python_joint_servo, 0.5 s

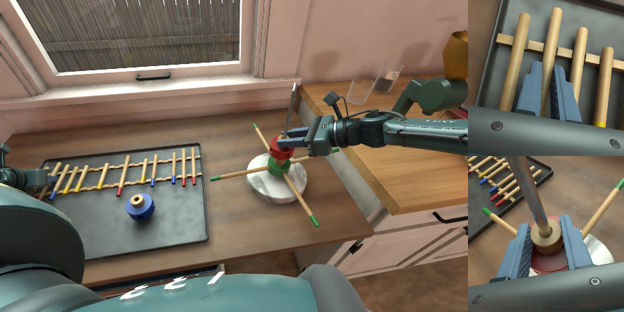R joints 96 15 -128 68 16 34 -105, 570 60 174, 10 88 -47, 99 -11 0, 30. L joints -12 33 56 80 44 -62 155, 297 722 24, 55 33 -76, 51 -86 0, 11. Torso joints 424. Base. Head 21 45. Camera 105 29 555, 66 25 -71, 36 -93 0
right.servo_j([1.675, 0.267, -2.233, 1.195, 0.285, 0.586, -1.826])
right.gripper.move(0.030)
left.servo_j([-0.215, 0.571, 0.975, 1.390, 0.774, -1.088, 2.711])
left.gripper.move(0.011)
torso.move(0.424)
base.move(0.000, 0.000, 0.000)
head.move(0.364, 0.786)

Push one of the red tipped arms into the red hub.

right.servo_j([1.676, 0.267, -2.233, 1.194, 0.285, 0.587, -1.825])
right.gripper.move(0.020)
left.servo_j([-0.270, 0.583, 0.979, 1.634, 0.835, -1.264, 2.765])
left.gripper.move(0.000)
head.move(0.361, 0.785)
